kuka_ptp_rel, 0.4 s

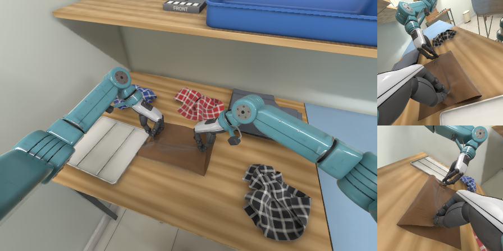R joints 67 19 -71 80 78 -60 -13, 497 14 822, -19 3 -98, 37 93 -4, 0, tips 14 42 125, 20 49 125, 5 50 126. L joints 57 25 -34 62 77 -95 -65, 529 204 824, -19 4 -98, -5 100 5, 0, tips 13 -42 123, 23 -48 125, 4 -50 125. Torso joints 271. Base. Head 9 49. Camera 160 12 1323, 65 10 -75, 15 -99 0

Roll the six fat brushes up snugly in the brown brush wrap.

; hold
